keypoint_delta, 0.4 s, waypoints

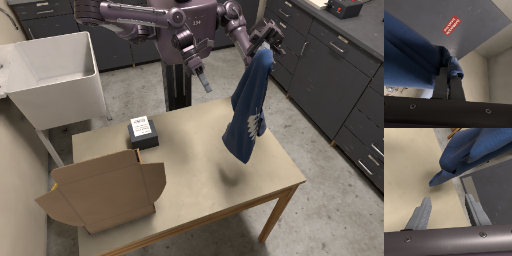R 63 630 773, 47 66 -58, -2 -65 -76, 53. L 209 410 655, -18 -14 -97, 51 -86 3, 3. Base. Camera 1759, 0 74 67, 100 0 0

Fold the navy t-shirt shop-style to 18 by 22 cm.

R500457500 L499456501499504499503496500 B500500500
